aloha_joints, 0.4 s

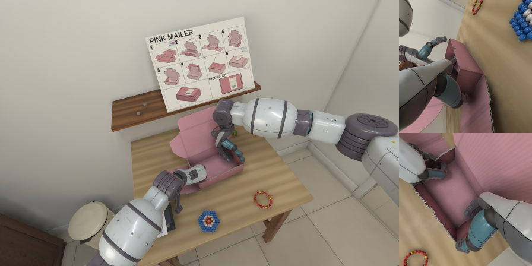R joints 105 30 -82 80 77 -95 22, 743 -135 846, -59 -34 -73, 67 30 -68, 76, tips 21 10 153, 30 106 154, 5 107 154. L joints 76 44 -61 107 52 -44 -41, 764 72 803, 61 4 -79, -8 100 -1, 0, tips 17 -47 152, 25 -64 154, 6 -65 154. Torso joints 411. Base. Camera 293 122 1551, 68 -16 -71, -33 -94 -11
[1.322, 0.762, -1.067, 1.865, 0.912, -0.768, -0.713, 0.00, 0.017, -0.047, 0.152, 0.025, -0.064, 0.154, 0.006, -0.065, 0.154, 1.824, 0.530, -1.432, 1.398, 1.347, -1.660, 0.386, 0.64, 0.021, 0.010, 0.153, 0.030, 0.106, 0.154, 0.005, 0.107, 0.154, 0.411, 0.000, 0.000, 0.000]

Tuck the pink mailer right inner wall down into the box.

[1.317, 0.750, -1.085, 1.824, 0.926, -0.764, -0.736, 0.00, 0.025, -0.073, 0.142, 0.028, -0.046, 0.146, 0.006, -0.058, 0.150, 1.829, 0.525, -1.438, 1.378, 1.331, -1.665, 0.399, 0.61, 0.021, 0.011, 0.153, 0.030, 0.105, 0.154, 0.002, 0.103, 0.153, 0.410, 0.000, 0.000, 0.000]
